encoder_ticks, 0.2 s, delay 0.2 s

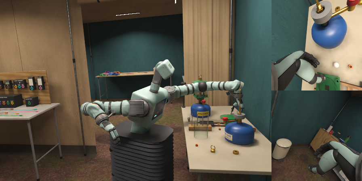R joints -66 31 88 127 123 -56 23, 189 -578 224, 35 5 -93, 75 -61 25, 29, tips 12 18 104, 17 60 105, 4 60 105. L joints 95 71 -64 74 127 -108 34, 612 343 140, -46 22 -86, -78 37 51, 33, tips 13 -17 105, 17 -62 105, 4 -62 105. Torso joints 103. Base. Camera 757 -1320 638, -51 84 -18, 86 50 -7
1292,2406,3049,3493,3446,1407,2311,29,12,18,104,17,60,105,4,60,105,3125,2857,1325,2886,3498,814,2434,33,13,-17,105,17,-62,105,4,-62,105,103,0,0,2048

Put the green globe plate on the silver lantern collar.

1292,2406,3049,3493,3445,1407,2311,30,12,18,104,17,61,105,4,60,105,3032,2816,1332,2797,3438,866,2286,33,12,-17,105,17,-62,105,4,-62,105,103,0,0,2048
